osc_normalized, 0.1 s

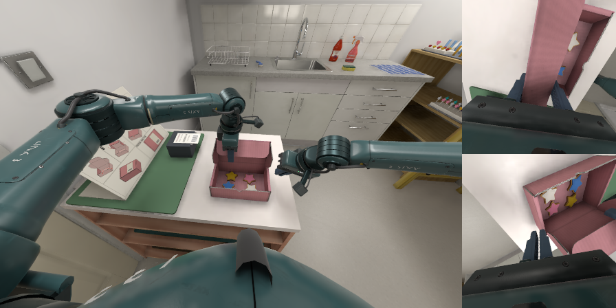R 472 -127 120, 41 32 -85, 0 93 35, 5. L 526 47 142, 11 0 -99, -99 0 -11, 46. Base. Head 6 43. Camera 111 8 533, 72 7 -69, 10 -100 0

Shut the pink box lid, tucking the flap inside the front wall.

[0.034, 0.017, 0.044, 0.098, 0.019, 0.000, 1.00, -0.010, 0.001, -0.006, 0.002, -0.024, 0.000, 0.17, 0.000, 0.000, 0.000, 0.000, 0.000]
